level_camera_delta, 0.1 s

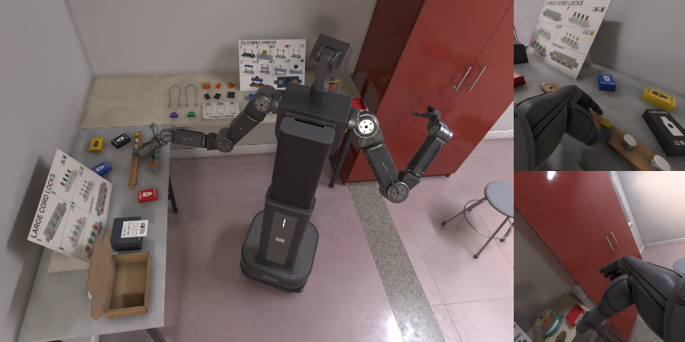R 810 943 1186, -44 32 84, 88 -1 47, 81, tips 13 -10 103, 18 89 104, 3 90 105, -11 90 102, -24 88 86. L -536 1273 1165, -68 65 35, 46 0 89, 16, tips 13 -19 104, 13 -59 105, 6 -37 62, -8 -34 56, -17 -33 50. Base. Camera 1309, 5 77 64, 100 -6 0

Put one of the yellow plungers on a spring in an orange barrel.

R500500500 L495508503501500501501t500499500i500502500m500501500r500500500l500500500
